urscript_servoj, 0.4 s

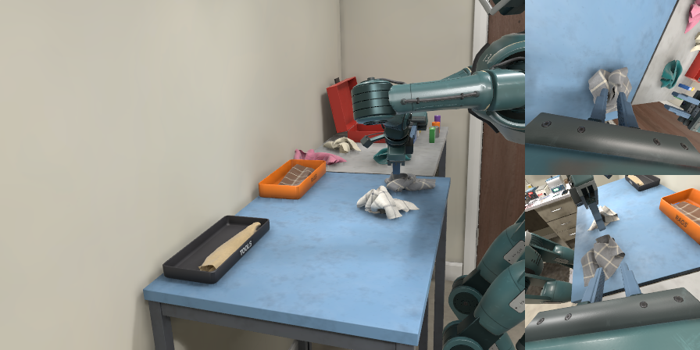R joints 60 86 -82 109 -35 56 -93, 364 -264 116, 6 85 -53, 100 -8 -1, 30. L joints 89 24 -108 117 68 -40 109, 358 -70 80, 9 -57 -82, 10 -81 58, 18. Torso joints 373. Base. Camera 125 1398 499, 40 -87 -28, -92 -40 -7
servoj([1.0444, 1.5018, -1.4239, 1.8964, -0.6086, 0.9842, -1.6241]) # right
rq_move(186) # right
servoj([1.5479, 0.4142, -1.8822, 2.0364, 1.1917, -0.7060, 1.9009]) # left
rq_move(213) # left
set_torso([0.373])
set_base([0.000, 0.000, 0.0000])

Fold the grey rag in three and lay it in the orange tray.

servoj([1.0434, 1.5007, -1.4248, 1.8949, -0.6082, 0.9837, -1.6259]) # right
servoj([1.4892, 0.3499, -1.8984, 1.9582, 1.1366, -0.6872, 1.9135]) # left
set_base([0.000, 0.000, 0.0001])
